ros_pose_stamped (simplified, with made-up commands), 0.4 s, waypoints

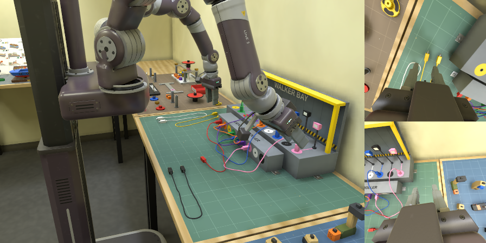R 470 -412 201, 70 5 -72, 12 -99 4, 36. L 526 291 77, 9 3 -100, 31 -95 0, 36. Base. Camera -3 -980 531, 26 89 -38, 96 -28 -1
right_pose: {position: {x: 0.4700, y: -0.4117, z: 0.2013}, orientation: {x: -0.924, y: -0.062, z: -0.376, w: 0.003}}
right_gripper: {position: 0.0357}
left_pose: {position: {x: 0.5260, y: 0.2908, z: 0.0771}, orientation: {x: -0.987, y: -0.155, z: -0.047, w: 0.005}}
left_gripper: {position: 0.0357}
base: {forward: 0.0000, left: 0.0000, turn_left: 0.000}

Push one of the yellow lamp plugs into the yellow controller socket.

right_pose: {position: {x: 0.4683, y: -0.4133, z: 0.2019}, orientation: {x: -0.926, y: -0.059, z: -0.374, w: 0.002}}
left_pose: {position: {x: 0.5358, y: 0.2843, z: 0.0490}, orientation: {x: -0.989, y: -0.141, z: -0.047, w: 0.008}}
base: {forward: 0.0003, left: 0.0000, turn_left: 0.000}
